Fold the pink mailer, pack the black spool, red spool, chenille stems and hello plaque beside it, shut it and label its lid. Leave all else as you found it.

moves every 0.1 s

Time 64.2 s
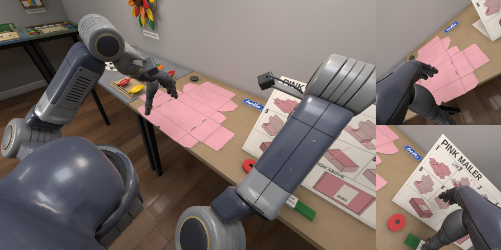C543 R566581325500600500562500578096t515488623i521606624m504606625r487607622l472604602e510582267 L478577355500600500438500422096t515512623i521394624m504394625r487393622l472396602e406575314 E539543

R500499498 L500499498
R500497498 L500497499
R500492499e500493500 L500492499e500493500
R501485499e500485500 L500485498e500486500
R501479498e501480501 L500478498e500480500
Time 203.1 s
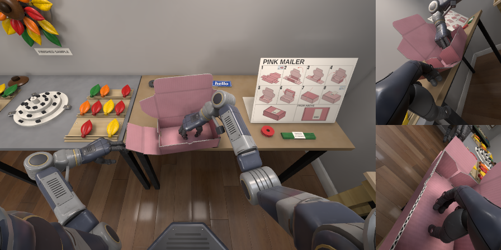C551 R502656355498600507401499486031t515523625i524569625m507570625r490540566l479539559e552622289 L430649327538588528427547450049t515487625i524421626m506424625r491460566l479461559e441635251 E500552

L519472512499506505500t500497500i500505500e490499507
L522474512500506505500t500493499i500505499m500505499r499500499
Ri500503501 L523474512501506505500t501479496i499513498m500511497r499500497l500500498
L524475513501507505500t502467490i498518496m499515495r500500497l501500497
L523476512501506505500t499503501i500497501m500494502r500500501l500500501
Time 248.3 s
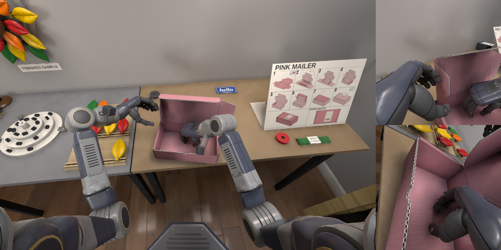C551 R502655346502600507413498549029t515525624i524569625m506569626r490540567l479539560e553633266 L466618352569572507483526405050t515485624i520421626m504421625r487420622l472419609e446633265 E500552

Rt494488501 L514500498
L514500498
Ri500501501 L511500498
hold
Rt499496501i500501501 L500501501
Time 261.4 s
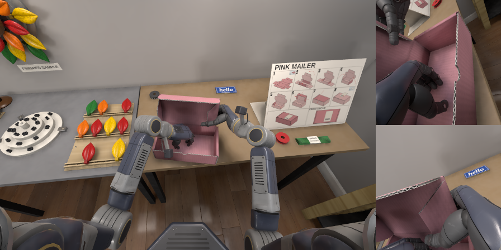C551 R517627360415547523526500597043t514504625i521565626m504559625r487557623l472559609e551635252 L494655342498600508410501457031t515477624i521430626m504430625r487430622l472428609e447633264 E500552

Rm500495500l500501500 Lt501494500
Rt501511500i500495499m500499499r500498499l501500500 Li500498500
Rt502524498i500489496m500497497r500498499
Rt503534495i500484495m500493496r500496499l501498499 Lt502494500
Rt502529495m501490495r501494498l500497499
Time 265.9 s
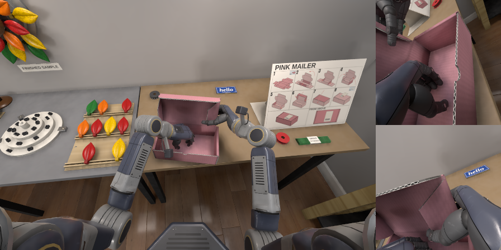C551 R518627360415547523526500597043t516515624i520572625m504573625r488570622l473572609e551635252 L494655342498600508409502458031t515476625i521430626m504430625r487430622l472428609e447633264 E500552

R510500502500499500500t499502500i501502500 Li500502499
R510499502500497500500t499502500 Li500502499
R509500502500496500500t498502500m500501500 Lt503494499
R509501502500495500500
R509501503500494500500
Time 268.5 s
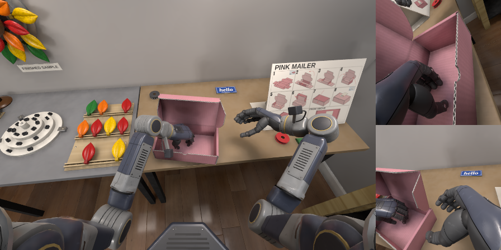C551 R549622344424564493490500600057t515511625i521583625m504583625r488583622l473585609e557632268 L494655342498600508409501458031t515477624i521430626m504430625r487430622l472428609e447633264 E500552

R493496506509504495500t501516498i499492499m500496499
R489493508513506493500t500503500i500498500m500499500 Lt505491499
R486492508515506493500t501517497i500490499m500494499
R482494506513505494500t499494500i500501500m500499500
R478496501508503496500
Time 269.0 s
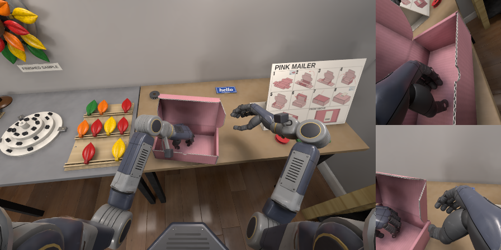C551 R543619347432572515498478598037t516524623i521575625m504578625r488580622l473582609e554635259 L494655342497600508409501458031t515476625i521430626m504430625r487430622l472428609e447633264 E500552

R478498499504502498500m500501501
R483500500t500496501 Lt505492498
R485500500
R487500501
R487500501
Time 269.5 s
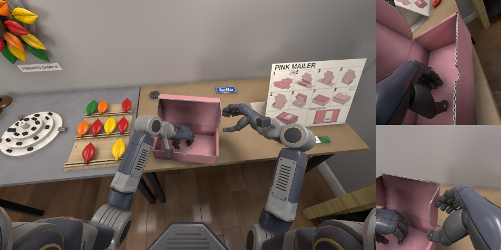C551 R533618346433572519499475597049t515515625i521579625m504579625r488580622l473582609e552635253 L494655342498600508409501458031t515477624i521430625m504430625r487430622l472428609e447633264 E500552

R487501501
R486501501i501501501
R486501501
R489501501 Lt505491499
Li501502499
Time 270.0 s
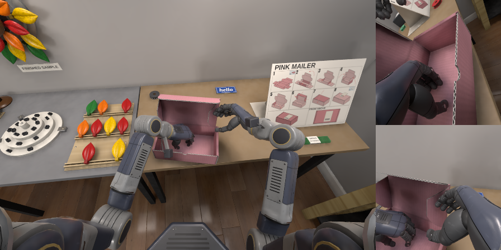C551 R526618346433572518499475597050t515515625i521579626m504579625r488580622l473582609e552636251 L494656342498600508409502458031t515477624i521430625m504430625r487430622l472428609e447633264 E500552

R501500501 Lt505490499
R505501501
R508501500
R508500500 Li500504500
R508500499i499501499
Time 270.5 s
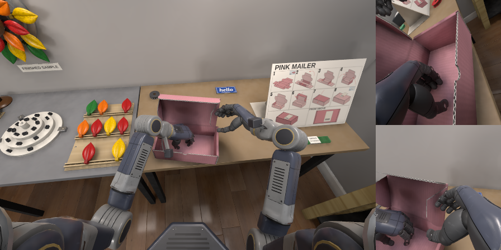C551 R528618346433572519500475597050t515515625i522579626m504579625r488580622l473582609e552636251 L494656342497600508410501457031t515476624i522429625m504430625r487430622l472428609e447633264 E500552

R508501499
R510501499 Li499504500
R514501499i500499500 Lt504491500
R517501499 Li499504500
R518501500
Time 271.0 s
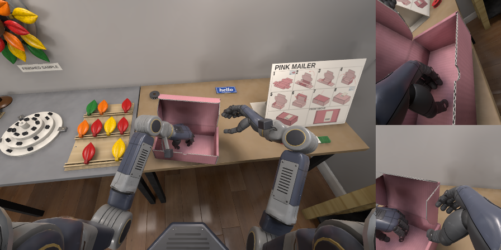C551 R535618345433572519500474597050t515515625i521579625m504579625r488580622l473582609e552635252 L494655342498600508409501458031t515476625i521430625m504430625r487430622l472428609e447633264 E500552

R515501500
Ri500501500 Li500504500
Li500504500
R500501502
hold
Lt505491498i500504499
hold
R500501502
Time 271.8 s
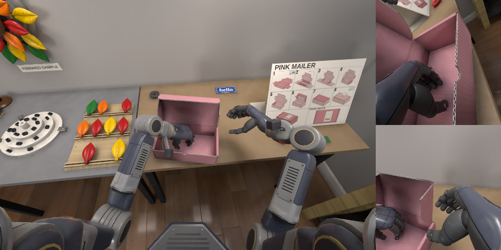C551 R539618344433572519499475597050t515515625i521579625m504579625r488580622l473582609e552635253 L494655342498600508409501458031t515477624i521430625m504430625r487430622l472428609e447633264 E500552

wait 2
R500501501 Lt505490499
R500501500 L499519496 B501500500
R499501497 L498519493 B504500499
R498501495500499500500 L498519490 B507501497
R498502494 L498519487498499500500 B510501496
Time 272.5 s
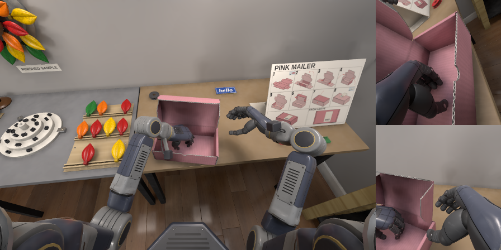C551 R539618343433572518499474597050t515515625i521579625m504579625r488580622l473582609e552635252 L493656341498600508409501458031t515476624i521430625m504430625r487430622l472428609e447634263 E500552

R498501492500499500500 L497519485 B512501496
R497501490 L497519483 B513501496
R497501489499499500500 L497519483498499500500 B514501496
R497500489 L496519483 B514500495
R498501489500499500500 L496519483i501504500 B513500495
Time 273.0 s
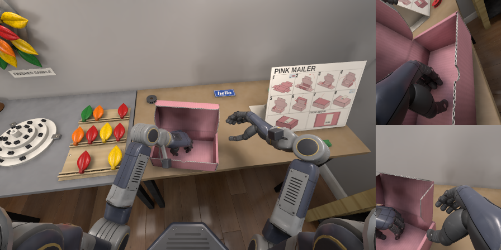C551 R537618336433572517498475597050t515515625i521579625m504579625r488580622l473582609e552636246 L492656333498600508410501456031t515476624i521430625m504430625r487430622l472428609e447635255 E500552

R498501490 L497519485t506490499 B512501496
R498501492500499500500 L498519486498499500500 B511501497
R498501494 L498519488 B508501497
R499501497 L499519491i500504499 B505500498
R499500499
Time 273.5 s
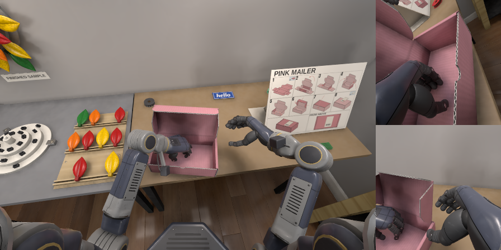C551 R537618332433572517496474597050t515515625i521579625m504579625r488580622l473582609e551636241 L491655328498600507411501455031t515476624i522430626m504430625r487430622l472428609e447635249 E500552

hold
hold
Lt505490499
R500501501
Li500505500
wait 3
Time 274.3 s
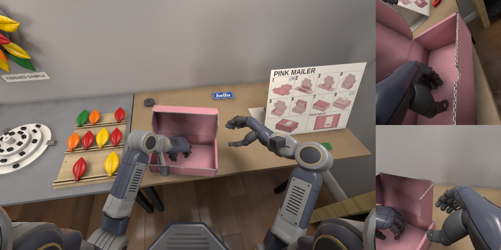C551 R537618331433572517496474597050t515515625i521579625m504579625r488580622l473582609e551636241 L491655328497600508411501454031t515477625i521430626m504430625r487430622l472428609e447636249 E500552

R504504495497504494500t500493500i500506500m500507500r500507500l500506500 L500486501500500500500t505497499i500498500m500493501r500493500l500494500
R508507490494507488500t500485500i500515500m500515500r500515500l500511499 L500471500t506507500i499487500m500485501r500485500l500485500
R509506486493508487500t500478499i500522500m500522499r500521500l500516496 L500459501t499525501i500476500m500480501r500483500l500480499
R509505484493509487500t500483499r500517499 L499458495500499499500t496533501i500471500m500478501r500477500l500481496
R509506484493509486500m500509500r500509499l499508496 L495461486499495499500i500479499m500481499r500483499l500487495
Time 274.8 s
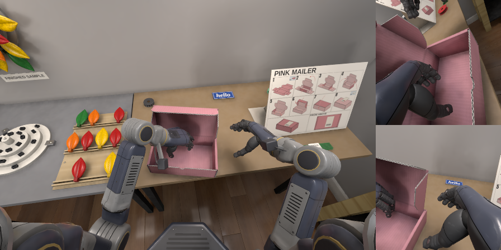C552 R540621326447583516503482598086t515497625i521599626m504597625r488597622l473596607e551635237 L491642327497600507411501454059t519488625i521414626m504413626r487414622l472410609e447634256 E500552

R509507485492508486500i500501500 L489469478497490499500t497515498r500487499l500491496
R509508486492508486500 L484480473495486498500r500494499
R509508487493509486500 L480490473495484498500i500499500l500498499
R510508487493509486500 L476496479497483498500
R512508488493509487500 L473498487499482499500
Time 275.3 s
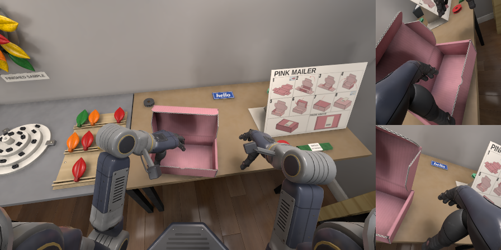C552 R548626318476597510518494598096t515491624i521602625m504602626r488603621l473599605e552635235 L482630314500600501426501432096t515509624i521397625m504398625r487398621l472399604e447635249 E500552

R516508491493509487500 L472500493499482500500l500499500
R521509495493510487500 L472500496499482500500
R530509504493510489500 L471500497500482501500
R538509512495510491500 L470500498500482501500
R543508519497509495500 L469500500500482500500
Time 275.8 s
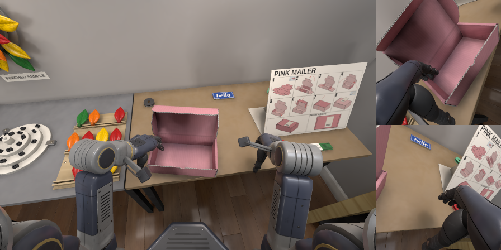C552 R563631319499600500536500593096t515491624i521602625m504602626r488603621l473598605e552636241 L466630312500600500454500411096t515509624i521397625m504398625r487398621l472399604e448636239 E500552

R544506524499507498500 L468500501500482500500
R544505526500507500500 L466500503500482500500
R544505525501507500500 L464500507500482501500
R543504526501506499500 L463500512500482501500
R543504526501506499500 L463499518500483500500
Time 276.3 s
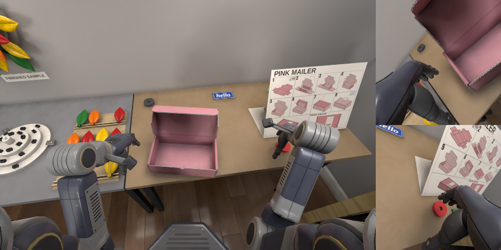C552 R587634333500600499548501588096t515491624i521602625m504602626r488603621l473598605e553634258 L447630315500600500487500401096t515509624i521397625m504398625r487398621l472399604e449636239 E500552

R541506525501506500500 L470500529500485500500
R537509522501506500500 L479502541500487501500
R525514515501504499500 L491502548500492501500
R512517507501502499500 L501502551501496500500
R503512501 L506503551501498500500
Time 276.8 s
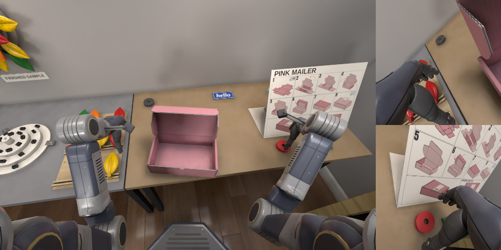C552 R603640343500600500555501584096t515491624i521602625m504602626r488603621l473598605e556632266 L437631337501600499507499400096t515509624i521397625m504398625r487398621l472399604e444634258 E500552

R500504499 L507503551
L507503552501499501500
L508503552501498500500
L508503552
L508503552501499500500
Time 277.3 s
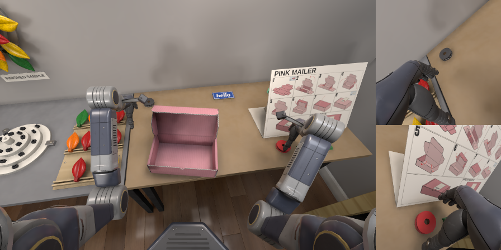C552 R603641343500600500555500584096t515491624i521602625m504602626r488603621l473598605e556632265 L440633366501600499510499401096t515509624i521397625m504398625r487398621l472399604e443627278 E500552

L507503552501498501500
L508503551
L508503551501499500500
L507503551
L507504550502499500500
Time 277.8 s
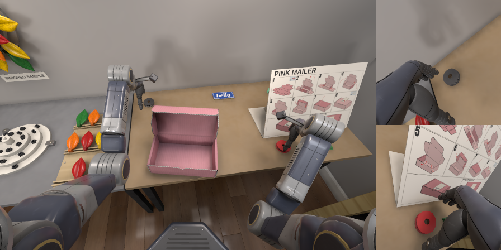C552 R603641343500600500555500584096t515491624i521602625m504602626r488603621l473598605e556632265 L443635395500600498513498401096t515509624i521397625m504398625r487398621l472399604e444612297 E500552

L506506545502498500500
L505512530
L503517514
L502513504
L501505500
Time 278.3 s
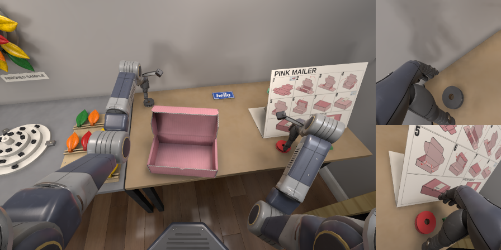C552 R603641343500600500555500584096t515491624i521602625m504602626r488603621l473598605e556632265 L445641409500600500515500401096t515509624i521397625m504398625r487397621l472399604e445601306 E500552

hold
hold
hold
hold
R500499498 L499499498
R499498497 L498498497
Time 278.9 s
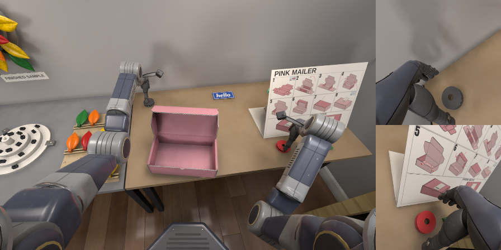C552 R603641343500600500555500584096t515491624i521602625m504602626r488603621l473598605e556632265 L445641409500600500515500401096t515509624i521397625m504398625r487397621l472399604e445601306 E500552

R499498497
hold
R500499499
hold
R500501499t500506501i500497500m500497500r500495500l500495502 L500500499t500494500i500503500m500505500r500505500l500504502
R502510500t500507501i500496500m500496500r500494500 L499510499t500493500m500506500r500506500
R503520501i500496500m500496500l500495502 L499520500t500494500i500504500m500506500r500506500l500504502
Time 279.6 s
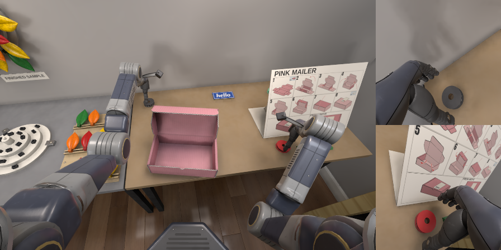C552 R603643343500600500555500584089t515496625i521599626m504600626r488599621l473592608e556633264 L445643409500600500515500401087t515504624i521401626m504402625r487401621l472403606e445602306 E500552

R504524501t500504500i500496500m500496500r500494500l499494501 L499524500t500494500i500504500m500506500r500506500l500504502
R503523501t500503500i500496500m500496500r500494500 L499523500t500493500i500505500m500505500r500506500l500504502
R501521500t500503500i500496500m500496500r500494500l499497500 L499521499t500493500i500504500m500506500r500506500l500504502
R500517499t500503500i500496500m500496500r500494500l499501499 L500516498t500494500i500504500m500505500r500506500l500504501
R500509499t500503500i500496500m500495500r500494500l499503498 L500509498t500494500i500504500m500505500r500506500l500504501
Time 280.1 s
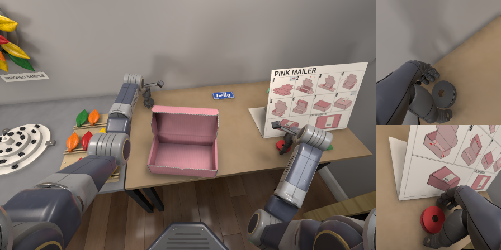C552 R604655343500600500555500584077t515501625i521593626m504594626r488590621l473582611e555634259 L444655410500600500515500401071t515495624i521407626m504410625r487410621l473409609e445602305 E500552

Rt500503500i500496500m500495500r500495500l499504498 Lt500494500i500504500m500505500r500506500l500505501
R499499499t500503500i500496500m500495500r500495500l499508498 Lt500495500i500504500m500505500r500505500l499502500
R499499499t500503500i500496500m500495500r500495500 Lt500495500i500504500m500505500r500505500l499499499
Rt500503500i500496500m500495500r500495500 Lt500496500i500504500m500505500r500505500l499497498
Rt500503500i500496500m500495500r500495500 Lt500496500i500504500m500505500r500505500l499496498
